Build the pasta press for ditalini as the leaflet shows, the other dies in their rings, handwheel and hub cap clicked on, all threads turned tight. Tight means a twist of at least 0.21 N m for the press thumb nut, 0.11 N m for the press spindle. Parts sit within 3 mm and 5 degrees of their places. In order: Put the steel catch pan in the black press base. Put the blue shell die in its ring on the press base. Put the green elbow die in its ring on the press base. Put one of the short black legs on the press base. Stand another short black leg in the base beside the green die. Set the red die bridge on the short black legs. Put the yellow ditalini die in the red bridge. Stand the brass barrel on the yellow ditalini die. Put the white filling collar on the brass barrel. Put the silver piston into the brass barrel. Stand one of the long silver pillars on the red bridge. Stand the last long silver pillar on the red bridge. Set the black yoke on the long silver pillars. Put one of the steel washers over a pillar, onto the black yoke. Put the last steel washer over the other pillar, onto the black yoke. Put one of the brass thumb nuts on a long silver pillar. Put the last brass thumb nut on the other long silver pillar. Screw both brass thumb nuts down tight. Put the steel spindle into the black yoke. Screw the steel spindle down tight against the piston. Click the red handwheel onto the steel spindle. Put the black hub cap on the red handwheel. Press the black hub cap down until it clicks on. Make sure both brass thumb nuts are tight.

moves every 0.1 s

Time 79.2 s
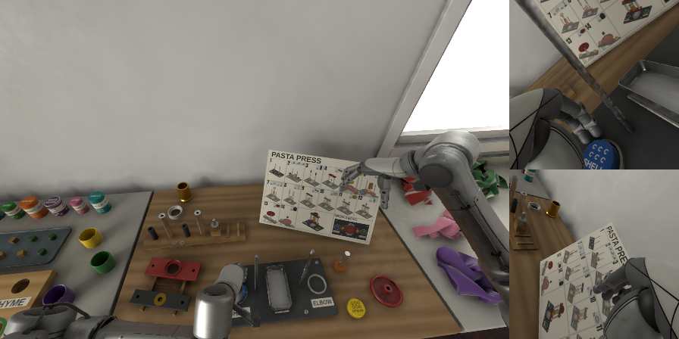C541 R579615354500600500435500576104t509490633i525612635m506613635r489613631e628612270 L487675310500600500484500401058t512487634i526413635m507412635r489455565e395627272 E494541

Rr499458493 Lt500499500r500501505
Ri501500500r500435464 Lr500501504
Rr501449445
Rr502475454
hold
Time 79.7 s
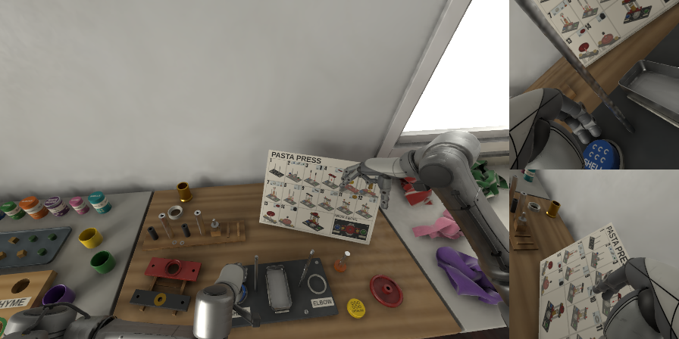C541 R579615354500600500435500576104t509490633i526612635m506613635r489544581e628612270 L487675310500600500484500401058t513486634i526413635m507412635r489456571e395627272 E494541

Rr501499493
Rr500501495
Rr500501496 L498492500e498495506
L495482501500501500500
L483477508500503500500
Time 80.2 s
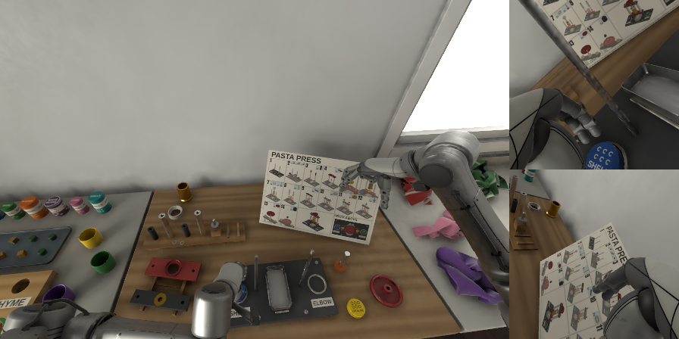C541 R579615354500600500435500576104t509490633i526612635m506613635r489544572e628612270 L486672311500600500484500401058t513486634i526413635m507412635r489456571e394625274 E494541

L469476517500506500500
L460477523500507500500e457461507
L457477524500508500500e455455505
L457477524500508500500e457453501
L458477524500507500500e460452497
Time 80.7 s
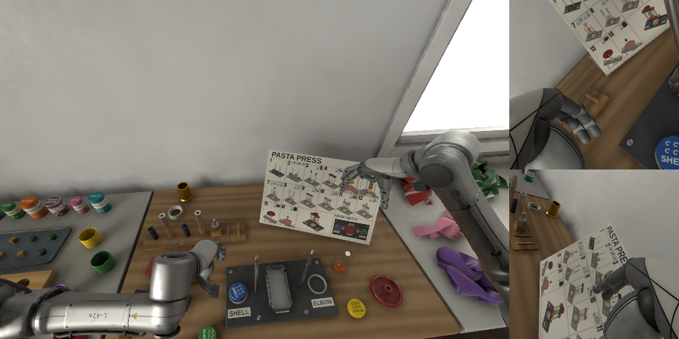C541 R580615354500600500435500576104t509490633i526612635m506613635r489544572e628612270 L467659322500600500471500404058t513486634i526413635m507412635r489456571e374605276 E494541

L463480520500506500500e468457496
L471484516500505500500e476465496
L483490509501503500500
L493496503
hold
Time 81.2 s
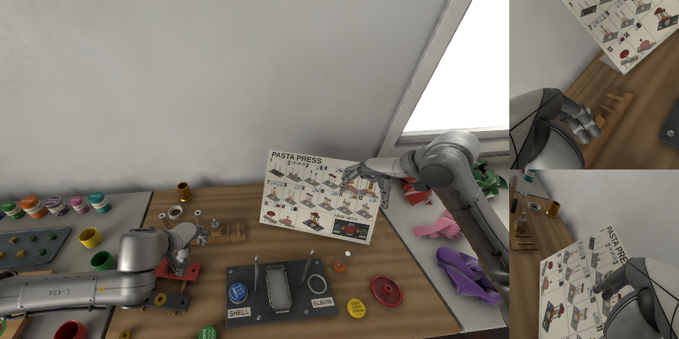C541 R580615354500600500435500576104t509490633i526612635m506613635r489544572e628612270 L455653330500600501464501407058t513486634i526413635m507412635r489456571e363591274 E494541

L499500499500500500500
hold
hold
R499496499e500496501 L500496499e501496502
R499489499e500489501 L500489499e501489502
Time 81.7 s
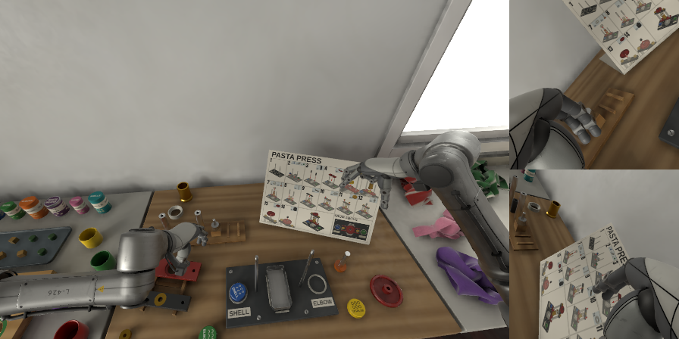C541 R580615354500600500435500576104t509490633i526612635m506613635r489544572e628612270 L455653330500600500464500407058t513486634i526413635m507412635r489456571e363590274 E494541

R500481499e500482501 L500481499e500482501
R500475498e500478503 L500475499e500477501
R500473498e500476504 L500473499e500476502
R499474499e500477504 L499474499e500476502
R499477499e500479502 L499478499e500478501
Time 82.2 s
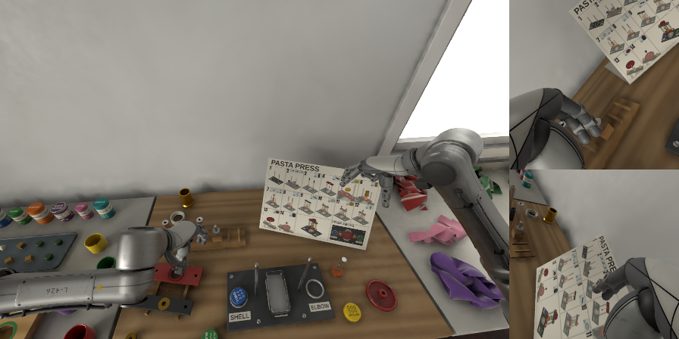C541 R580613354500600500435500576104t509490633i526612635m506613635r489544572e628611271 L454651330500600500464500407058t513486634i526413635m507412635r489456571e362589275 E494541

R499479499e499480501 L500480499e500480501
R500481499e499481500 L500482499e501481500
R500487499e498485498 L500487499e502485499
hold
hold
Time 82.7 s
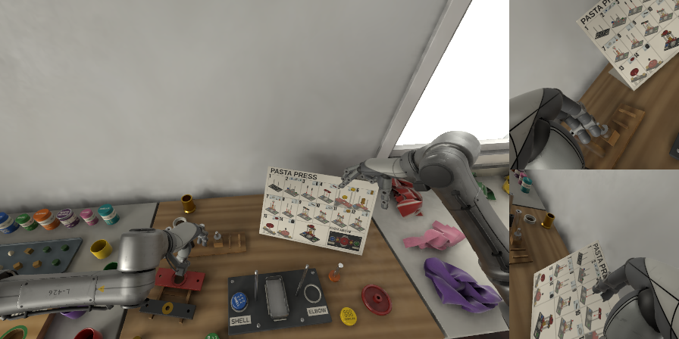C541 R580615354500600500434500576104t509490633i526612635m506613635r489544572e628612270 L455653330500600501464501407058t513486634i526413635m507412635r489456571e363591274 E494541

hold
hold
hold
R492501497t501505501i500497501m500497500 L496494502
R483505495500499500500t501508501i500493501m500494500 L491488508
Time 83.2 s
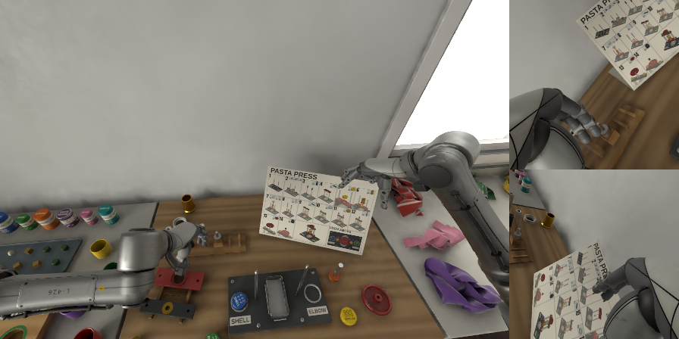C541 R578616354500600500435500576104t509491633i526612635m506612635r489544572e628612270 L454652330500600500464500407058t513486634i526413635m507412635r489456571e362590274 E494541

R469511494500498500500t502510500i500490500m500491500 L483479517500499500500
R457516492500497500500t502510500i500490500m500490500 L477471524
R450518491500496500500t502510500i500491499m500489500e476519510 L472465529500498500500
R448518490500496500500t502510500i500491500m500489500e473521510 L471463530
R448518487501494500500t501505500i500490500m500489500e473519509 L471464530
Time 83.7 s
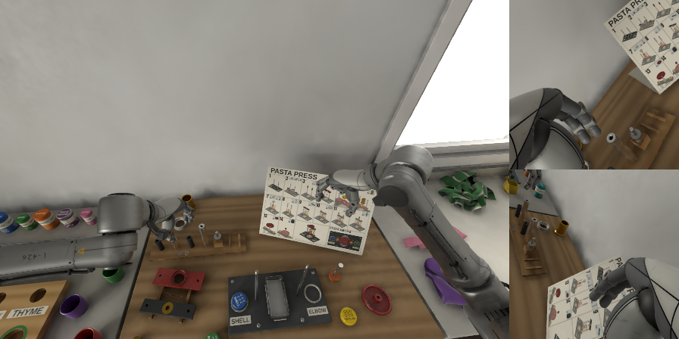C541 R557624350500600499430500572072t511507634i526596635m506596635r489544572e618620274 L442637344500600500466500406058t513486634i526413635m507412635r489456571e357573275 E494541

R449519485501493500500t501504500i500495500m500495500 L471467530
R450519483500491501500t500499500i500501500m501500500 L467476529500505500500
R451518480500488501500t501513499i500495499m500495499r500500499 L462488527500511500500
R452518478500486501500t500501500i500498500m500498500r500499500 L460502524500515500500
R453518476500485500500t500502500r500499500e476513504 L460515520501516500500e499482501
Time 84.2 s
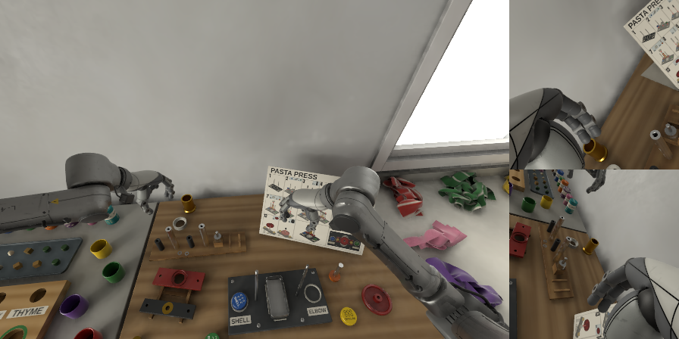C541 R530635341500600500418500557055t513516634i526588635m507588635r489543571e606628277 L424628359500600499453499412058t513486634i526413635m507412635r489456571e354556273 E494541

R453517474500484500500t499497500r500500501e475512504 L464528514501515500500
R454517474500483501500t500499500r500501500e476511505 L469537508501514500500
R454518474500482501500e476509506 L476544502500511500500
R454518474500483501500e475508507 L483547497500507501500
R455517473500483501500e474507507 L491550493
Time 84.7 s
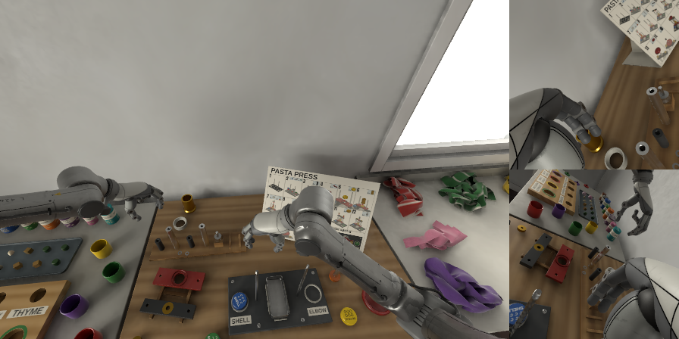C541 R504645328500600500404500529059t512513634i526589636m507589635r489544571e593634280 L409649363501600500435500424058t513486634i526413635m507412635r489456571e356557276 E494541

R455518473499483501500e472507507 L496552490501499501500
R456518472499484501500 L498551488
R459520471500485500500 L499547488500498500500
R464523468500486500500 L500535491500498500500
R469525465500487501500 L501521494
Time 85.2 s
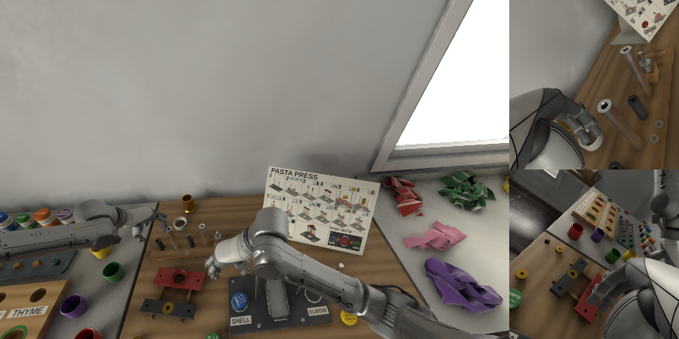C541 R481656313501600500400501500059t512513634i526589636m507589635r489544571e579638282 L407675359501600499436500423058t513486634i526413635m507412635r489456571e358574275 E494541

R474528462500489501500 L502509496
R479531461500490501500
R483534460500490501500e491510479
R488537462500489501500e494509480
R493539465500488501500
